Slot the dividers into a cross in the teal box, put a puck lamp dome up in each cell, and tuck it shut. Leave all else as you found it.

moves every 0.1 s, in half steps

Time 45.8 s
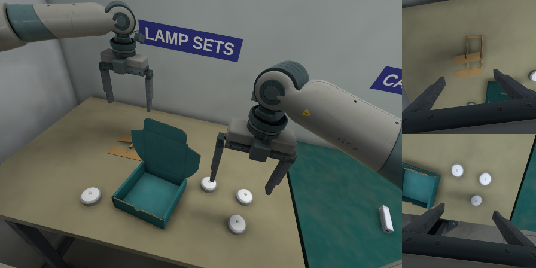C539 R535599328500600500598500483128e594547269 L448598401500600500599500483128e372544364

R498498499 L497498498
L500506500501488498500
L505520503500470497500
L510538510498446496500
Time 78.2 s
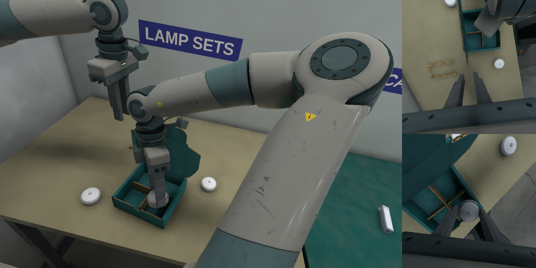C539 R483625331511597477541475412056e546523314 L452589373500600500466500406024e370543363

L507496497500506500500
hold
R498500499502500501500 L498498499
hold
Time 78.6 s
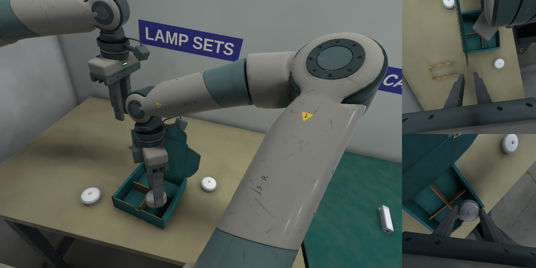C539 R482625331510597478540476412056e545523315 L452589373500600500465500406024e370542363

hold
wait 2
R501498498 L498498499
hold
hold
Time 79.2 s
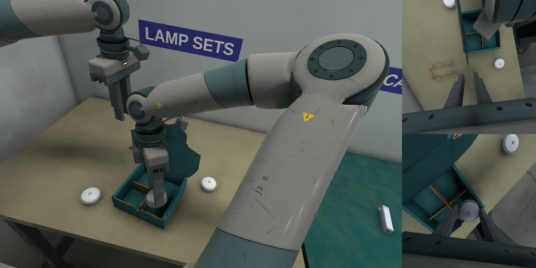C539 R482625331510597478540476412056e546523315 L452589373500600500465500406024e370542363

R501518496 L504502498
R501536496 L508504496
R501546496 L520504492
R500542497 L532502486
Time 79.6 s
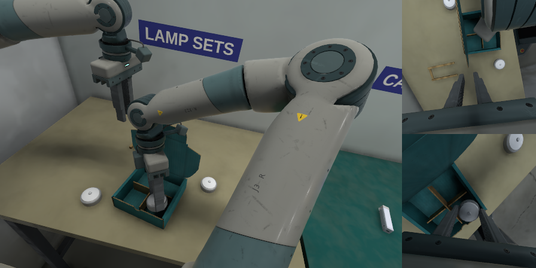C539 R483631331510597478540476412056e546525317 L454590373500600500465500406024e371543363

R498530499509500504500e501506506 L548500480
R497522500519500508500 L563498474
R500522500526500511500 L576498469
R500524500530500514500 L587498464
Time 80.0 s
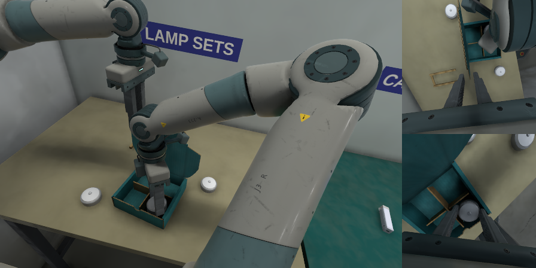C539 R483635331507599485541484410056e547525317 L462590370500600500465500406024e380541363

R498532499528500513500 L585500467e582490492
R498536499522500511500 L572500471
R497532498514500508500 L549498479
R497526498 L526498487
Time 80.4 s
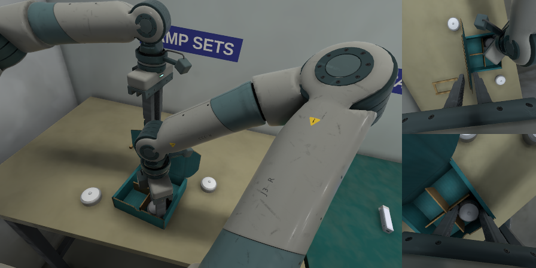C539 R483641331500600499541499409056e549525314 L475590365500600500465500406024e392540362

hold
L502498497
hold
L500498497500500500476
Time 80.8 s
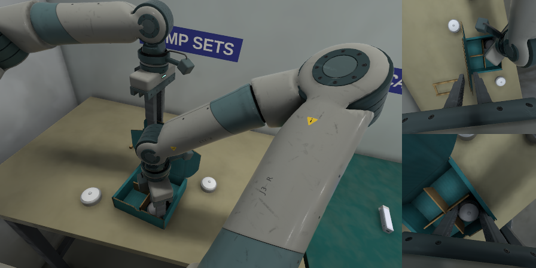C539 R483642331500600500541500409057e550525315 L476590365500600500465500406024e393540361

hold
hold
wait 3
L502500511507500497500
L506500526512500496500
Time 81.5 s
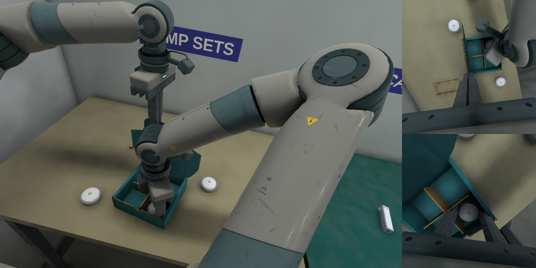C539 R483642331500600500541500409056e549525315 L477590365500600501465501406002e394540361

L515506545520500492500
L520510558526502491500
L523520568531502488500
L523528571534502487500e491508506
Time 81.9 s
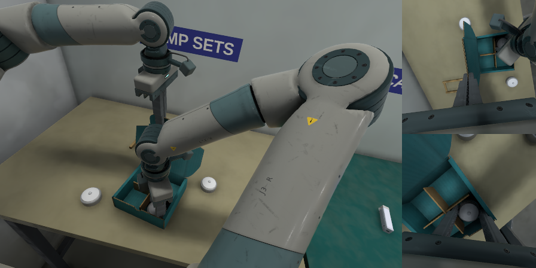C539 R482642331500600500541500409056e549525315 L480591373504599512465513407002e393540362

L525538569534500487500
L523548568534500487500
L522556562534500487500
L519562556534500487500
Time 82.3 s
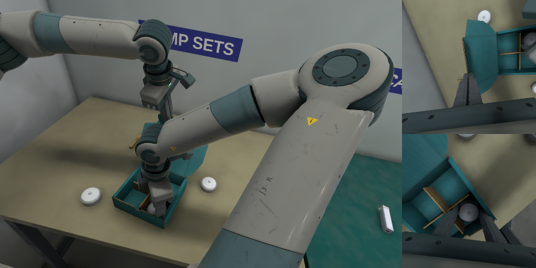C539 R482642331500600500541500409056e550525315 L484597384511594531467533412002e392542363

L515564548531502488500
L512560538527502490500
L508544523
L503520507
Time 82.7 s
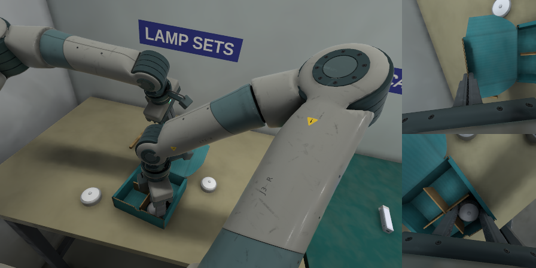C539 R482642331500600500541500409057e550525315 L486607392517587546470549418002e390546365

L495486487493502503500e501490496
L487456466484502506500
L482440450477500508500
L479440443477500508500
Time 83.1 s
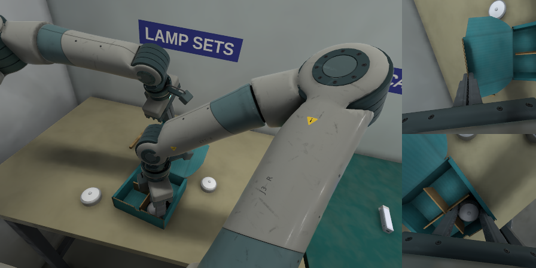C539 R482642331500600500541500409057e550525315 L485602388515590540468543415002e390543364

L484456454483500507500
L489472467488502504500
L493486483
hold
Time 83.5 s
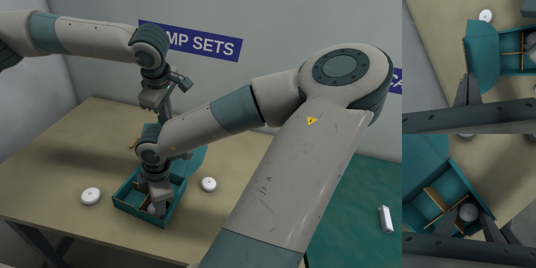C539 R482642331500600500541500409057e549525315 L483596382512594533467535412002e391540362

hold
L498498499500500500500
L498498499
hold
R498500499500500500503 L498498499500500500523
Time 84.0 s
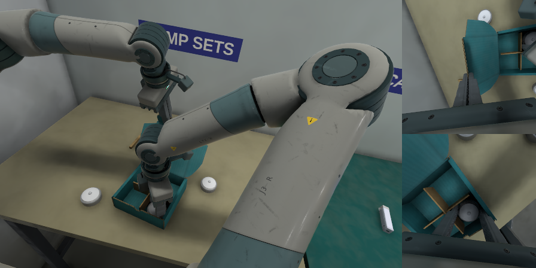C539 R482642331500600500541500409056e550525315 L483596382512594532467534412002e391540362

hold
hold
hold
R498484499 L496482492
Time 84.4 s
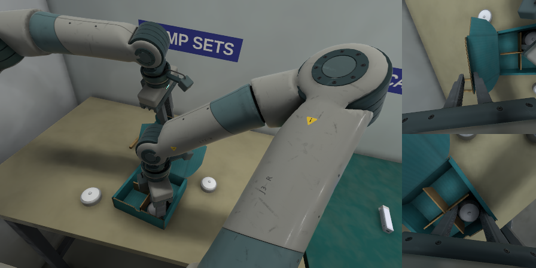C539 R482642331500600500541500409059e550526315 L483596382512594532467534412025e391540362

R498460499e505482476 L492450480
R498426499 L488422472
R500396497 L486404465
R521388495501488498500 L469424454497494498500e480458473
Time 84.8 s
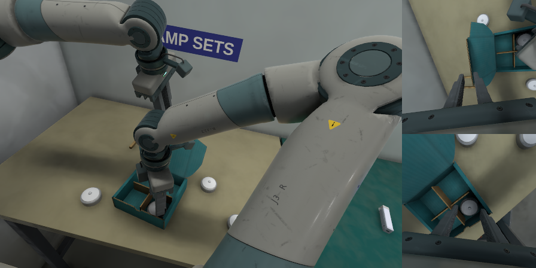C539 R483630332500600500541500409059e552522309 L481584378512594532467534412025e390535359

R559400490500468500500 L441468438490482497500
R600426488498450499500e615538415 L414516424483470496500
R629452484498438499500e635564410 L399552418479462495500
R645474483498434499511e636582405 L394574417478458497540
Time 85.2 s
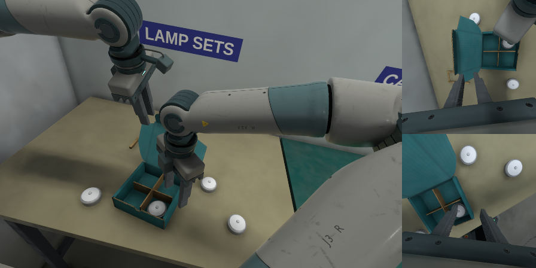C539 R498618330499600500564501423059e568525295 L468586367510596526483527405025e380532357

R650490482498432499500e630598404 L392586418477458498540
R653502481500432497500e620608401 L392592421477458498531
R655510483500432497500e608614400 L394596422476458500500
R652524483500432497500e594618402 L394598425477456501500
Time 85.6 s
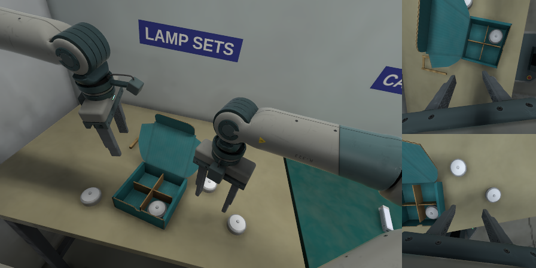C539 R523618327499600500588501453070e589542278 L452601354506598516506516401070e365536359

R648540482500432497500e581620408 L397602424479456502500
R624556485500438497500e561608425 L402608428478456504500
R587562488501450496500 L410614433478458504500
R547554492501464496500 L426608445480462503500
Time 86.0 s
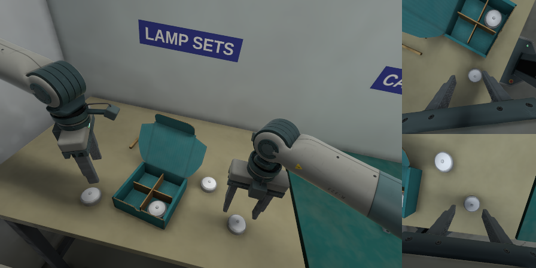C539 R542627325499600500599501484070e600560264 L436619343502600506530505405070e354543360

R521534495 L449594461485468504500
L470566476490478503500
L485538487
hold
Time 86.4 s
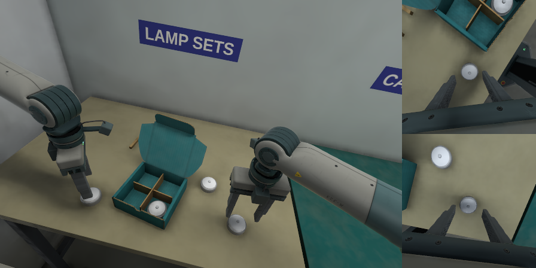C539 R544630325500600500600500490070e602564262 L431630340500600501541501409070e351549362

hold
hold
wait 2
R496528499
R494556501e506530516
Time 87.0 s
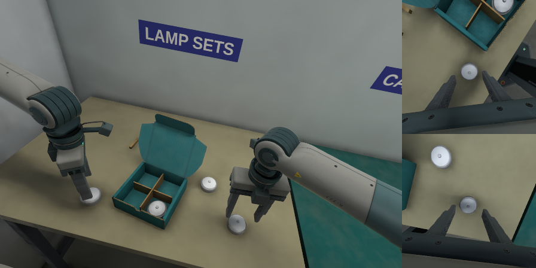C539 R544630325500600500599500490070e602564263 L431630339500600500541500409070e351550362

R494568501e507538517
R496560502500500500497e508534513
R497540500e504520508
R497522498502500501497e500510503
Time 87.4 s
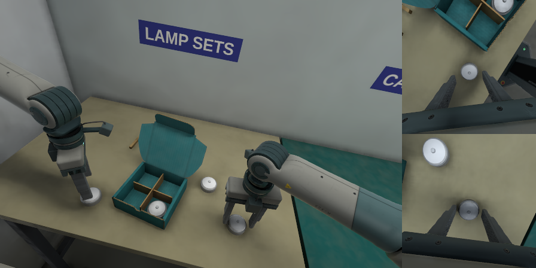C539 R543641325500600500600500490067e603570265 L431630339500600500541500409070e351550362

hold
R498504499500500500497
R498500499
R498500499500500500497
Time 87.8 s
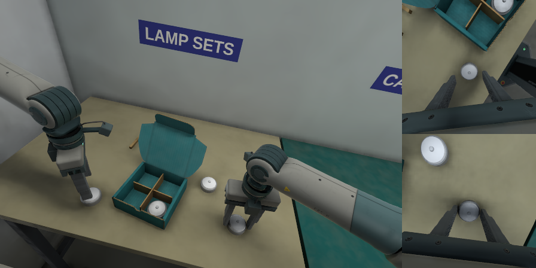C539 R543643325500600500600500490061e603570265 L431630339500600500541500409070e351550362

hold
R498498499500500500497
hold
hold
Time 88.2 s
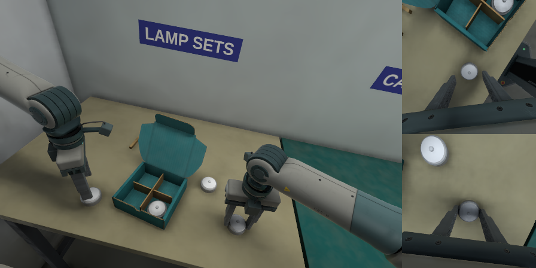C539 R543643325500600500600500490057e603570265 L431630339500600500541500409070e351550362

R498472499
R494446498501498498500
R475412507503490495500
R450394516504480491500e467420550
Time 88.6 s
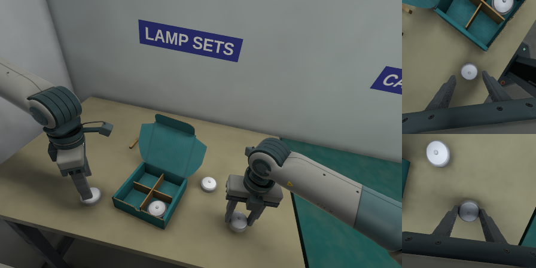C539 R543636325501600500600500491057e602567265 L431630339500600500541500409070e351550362

R413402529505470486500e445390588
R385422538503468485500e421378618
R365446544503466485500e400382637
R358464548503466485500e383394643
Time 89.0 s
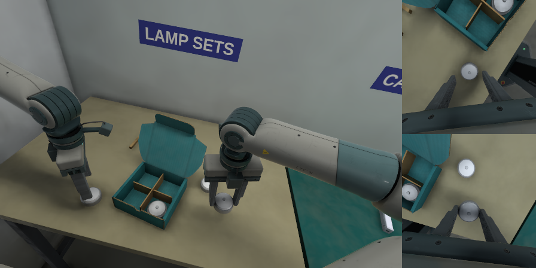C539 R527622331509600503599491508057e591549282 L431630339500600500541500409070e351550362

R354478550503466485500e370408645
R353488555503466485500e356422643
R353500558502466484500e349440640
R361512561500468486500e350462629
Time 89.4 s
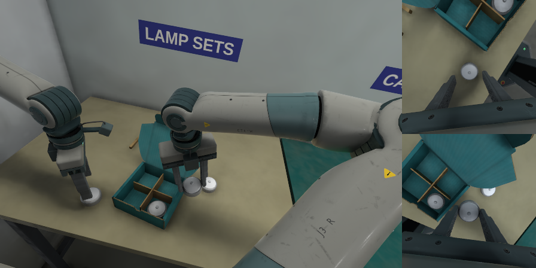C539 R504620340517598507595482527057e569534305 L431630340500600501541500409070e351549362

R393526557501472488500e379488605 Le501498498
R431534549501480491500e415506577
R467528533501488496500e456512545
Re484512523 L502498497
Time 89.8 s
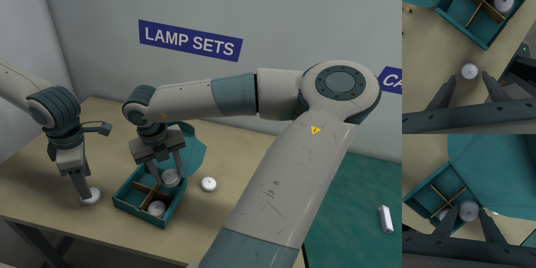C539 R490624348522597509589476538057e552533320 L431630340500600500541500409070e351549362

hold
hold
hold
R503518500502498501500 L501528498499500502500
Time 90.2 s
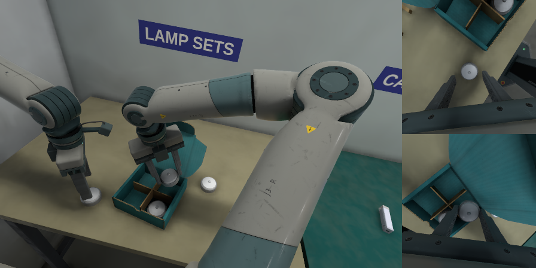C539 R489625350522597509589476540057e551533321 L431630339500600500541500409070e351549362

R504536501 L501556498
R506546499 L501570498
R503542500 L501562498500500500497
R499530494497500508500 L500540497
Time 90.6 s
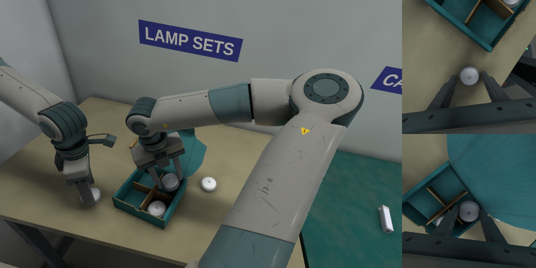C539 R490632350522597510588476540057e552537323 L431640340499600500541500409067e353555365

R495524489493500517500e537532497 L498522496501500498497
R497522490489500526500e558544487 L500510497
R499526494486500530500e568554484 L501504498500500500497
R500532497487500528500e560558489
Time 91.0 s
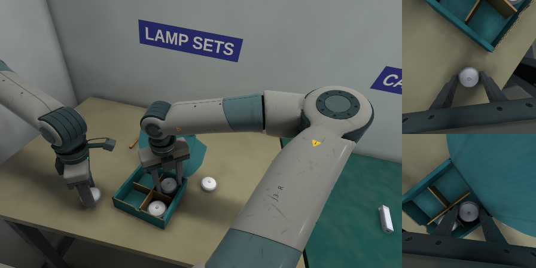C539 R489636349508600504591491541057e559543322 L431643339500600500541500409061e353557366

R498536499489500522500 L501500498500500500497
R498532499494500515500
R498524499 L500498497500500500497
L498498499
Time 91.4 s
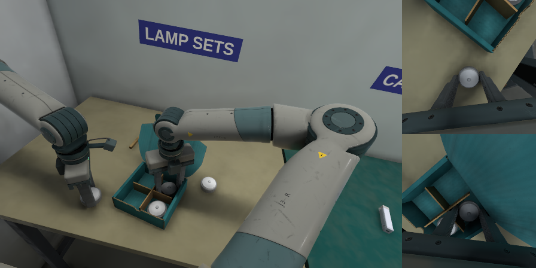C539 R489641349500600500591500542057e566550321 L431643339500600500541500409056e353557366

R500504497500500500500 L498498499500500500497
hold
R500500497
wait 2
R500498500500500500503
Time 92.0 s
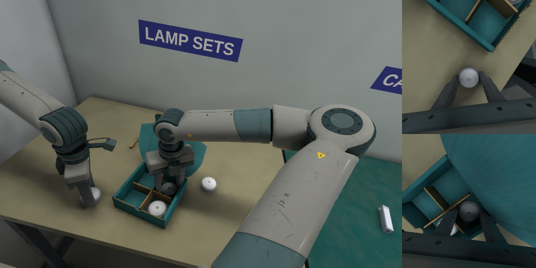C539 R489642349500600500591500542057e566551321 L431643339500600500541500409056e353557366

hold
R498486499
R500462497
R500428497 L500486497
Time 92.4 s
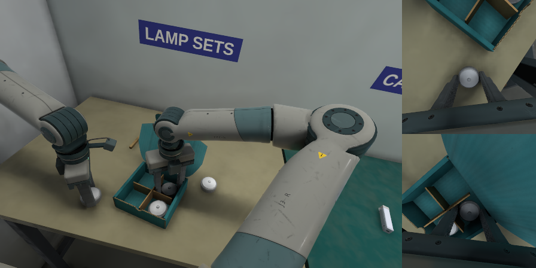C539 R489641349500600500591500542060e566550321 L431643339500600500541500409056e353557366

R500398497e500450468 L500462497
R504392483502514501500e504444456 L509430501503500502500
R512406462500540503500e520446441 L526400509509500504500
R527432438498566506500e538460426 L553394518513500506500
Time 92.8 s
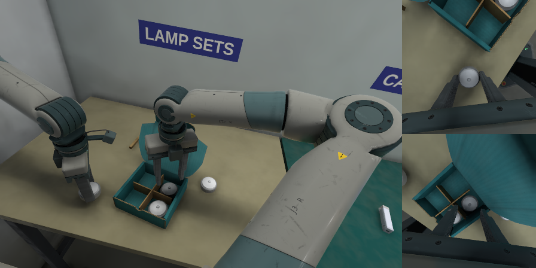C539 R489626348499600501592500538060e567541314 L432636340499600500541501409056e354551364

R543456425499580509500e555474412 L586406527517500507500
R559474424496586509511e567490403 L614432537517500507500
R570484432496586509500e576506397 L629456543519500508500e645452493
R582490448494588508500e577522395 L634478549519500508500e652470493
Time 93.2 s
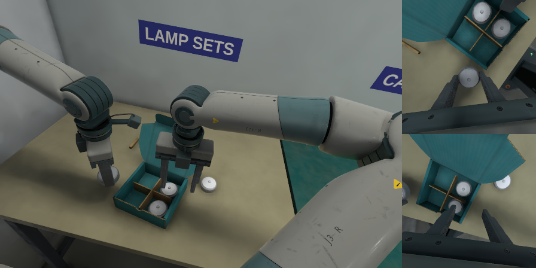C539 R497619337495600501600505495071e577538298 L446622344495599509541510409056e372540362

R589494465493588510500e576534400 L634498554519500508500e652488493
R593498490493586510500e568542411 L615516552517500507500e631506495
R590502515491586509500e555544429 L583530549514500505500e598516501
R580506542491586509500e537538455 L549530538512500501500
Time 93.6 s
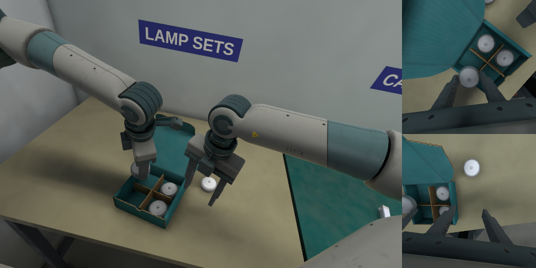C539 R513619332489599501581510443071e589544282 L468622354489598519540522411056e395538361

R568508563490586507500e520526482 L521520522
R550512578490586507500e504514508
R533518588487586508500e492504529 L499502502
R518528592487586508500e488512548
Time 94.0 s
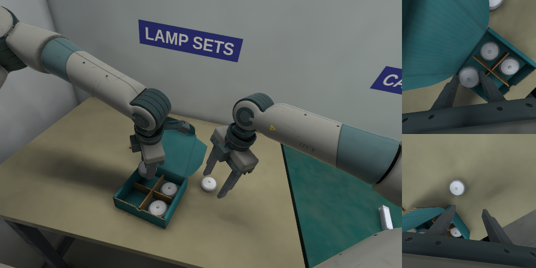C539 R523621344484599501544508411071e591548281 L471625357490597522540524412056e398540361

R504538591487586508500e486522561
R494544577489578509500e487524557
R492544553491562506500 L498498499
R491536530494544505500
